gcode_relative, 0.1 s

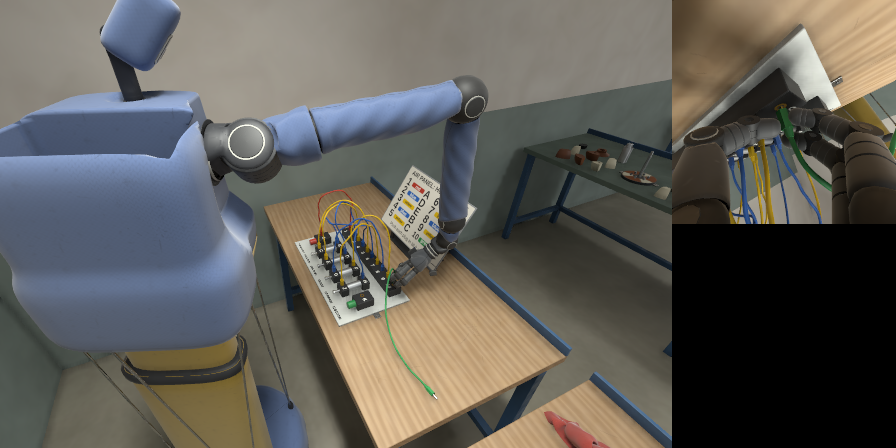R 233 -657 916, -6 73 -68, -90 25 36, 4, tips 0 -15 158, 15 14 160, -15 8 158. Base. Camera -715 -431 1847, 82 -1 -57, -3 -100 -2

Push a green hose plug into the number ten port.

G91 G1 X-1.1 Y0.8 Z1.9 A-3.3 B0.5 C0.5 S17.4
M100 (index) 0.0 1.1 0.7
M100 (middle) 0.0 2.1 0.6
